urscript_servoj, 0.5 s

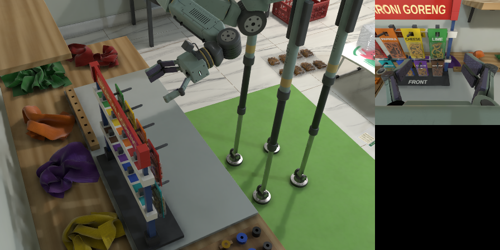R joints 15 113 -84 121 -136 100 101, 720 310 1055, 95 4 -32, 4 -100 0, 108. Torso joints 601. Base. Camera 1017 1165 1742, -31 -67 -68, -91 41 0
servoj([0.2681, 1.9781, -1.4678, 2.1126, -2.3808, 1.7468, 1.7668])
rq_move(25)
set_torso([0.601])
set_base([0.000, 0.000, 0.0000])

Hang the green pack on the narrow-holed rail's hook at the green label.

servoj([0.2538, 1.9889, -1.4415, 2.1523, -2.3480, 1.8032, 1.7896])
rq_move(21)
